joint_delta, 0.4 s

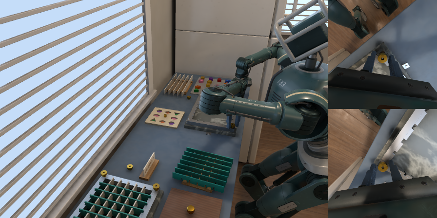R joints 80 83 -86 140 -95 87 101, 289 -293 54, 0 0 -100, 70 72 0, 35. L joints 98 12 -101 120 92 -78 -123, 288 -14 55, 0 0 -100, 77 64 0, 35. Torso joints 290. Base. Camera 234 1137 799, 28 -81 -51, -95 -32 -1

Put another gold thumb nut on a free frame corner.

R529475527486544536465500 L530524520509539488515500 T497 B500500500
